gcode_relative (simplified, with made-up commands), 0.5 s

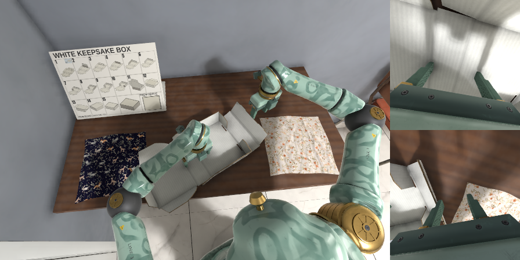R 569 -344 94, -1 0 -100, 7 -100 0, 54. L 541 -39 15, 2 0 -100, 8 -100 0, 96. Base. Camera 270 90 764, 45 -21 -87, -46 -89 -2

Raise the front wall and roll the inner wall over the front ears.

T1 G91 G1 X-1.6 Y22.7 Z14.0 A0.0 B0.0 C0.0 S54.6
T2 G91 G1 X0.0 Y0.0 Z0.0 A0.0 B0.0 C0.0 S95.9
